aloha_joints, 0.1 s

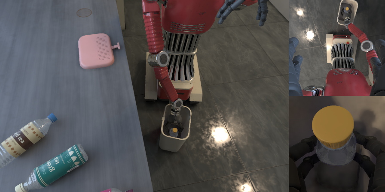R joints 64 -7 -127 30 -161 30 24, 600 -24 157, 56 3 -83, -2 -100 -6, 55, tips 19 -35 146, 18 36 146, -18 33 146, -18 -36 146. L joints 163 16 -105 68 -44 109 -37, 537 86 1045, 0 0 -100, 0 -100 0, 126, tips 18 74 147, 18 -74 147, -18 -74 147, -18 74 147. Torso joints 126. Camera 1195 -260 1479, -56 1 -83, -3 100 3
[2.853, 0.288, -1.832, 1.193, -0.771, 1.905, -0.643, 1.00, 0.018, 0.074, 0.147, 0.018, -0.074, 0.147, -0.018, -0.074, 0.147, -0.018, 0.074, 0.147, 1.123, -0.122, -2.225, 0.519, -2.808, 0.525, 0.426, 0.44, 0.019, -0.035, 0.146, 0.018, 0.036, 0.146, -0.018, 0.033, 0.146, -0.018, -0.036, 0.146, 0.126]

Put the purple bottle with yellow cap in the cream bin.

[2.852, 0.288, -1.832, 1.194, -0.771, 1.904, -0.643, 1.00, 0.018, 0.074, 0.147, 0.018, -0.074, 0.147, -0.018, -0.074, 0.147, -0.018, 0.074, 0.147, 1.099, -0.141, -2.234, 0.475, -2.839, 0.524, 0.444, 0.32, 0.018, -0.027, 0.145, 0.019, 0.023, 0.144, -0.018, 0.020, 0.144, -0.017, -0.022, 0.143, 0.126]
